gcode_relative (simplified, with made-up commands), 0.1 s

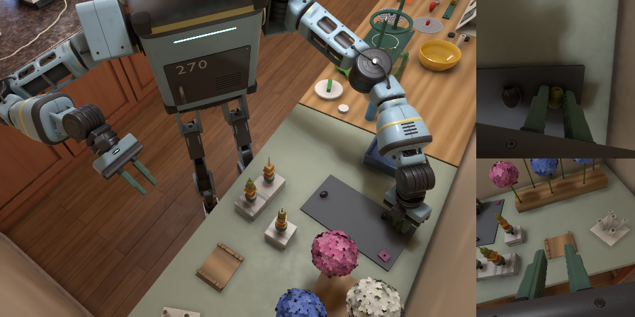R 449 -242 291, 67 46 -58, 57 -82 0, 24. L 643 407 26, 17 5 -98, 93 32 18, 19. Base. Camera 941 -108 972, -59 11 -80, 28 96 -7

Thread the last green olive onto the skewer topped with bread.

T2 G91 G1 X0.1 Y0.1 Z6.2 A0.0 B0.0 C0.0 S17.8
